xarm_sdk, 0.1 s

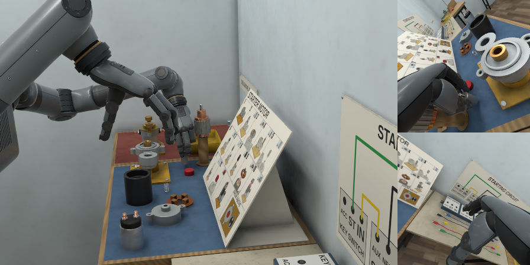R 502 -219 1186, 0 0 -100, 100 0 0, 96, tips 17 -13 122, 29 106 124, 6 107 125, -18 107 121. L 504 453 910, 13 2 -99, -29 96 -1, 14, tips 16 -30 124, 25 -61 125, 6 -61 125, -13 -40 59. Base. Camera 675 -1080 1461, -7 95 -31, 100 6 -5
right.set_servo_cartesian([502.2, -219.2, 1186.0, -179.9, 0.0, 90.0])
right.set_gripper_position(850)
right.move_thumb(16.8, -12.7, 121.9)
right.move_index(29.1, 105.9, 123.5)
right.move_middle(5.6, 107.0, 124.6)
right.move_ring(-18.0, 106.8, 121.1)
left.set_servo_cartesian([504.1, 453.3, 910.3, -179.3, 7.4, -163.3])
left.set_gripper_position(127)
left.move_thumb(16.3, -30.3, 124.0)
left.move_index(24.8, -61.4, 125.3)
left.move_middle(5.6, -61.0, 124.7)
left.move_ring(-13.2, -40.0, 59.4)
base.move(0.0, 0.0, 0.0)

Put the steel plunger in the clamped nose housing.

right.set_servo_cartesian([501.7, -219.7, 1186.1, -180.0, 0.0, 90.0])
left.set_servo_cartesian([498.3, 448.3, 954.2, -179.5, 7.9, -161.8])
left.set_gripper_position(0)
left.move_thumb(17.8, -41.2, 121.5)
left.move_index(23.9, -55.3, 123.5)
left.move_middle(5.6, -56.9, 123.0)
left.move_ring(-13.2, -41.0, 57.7)
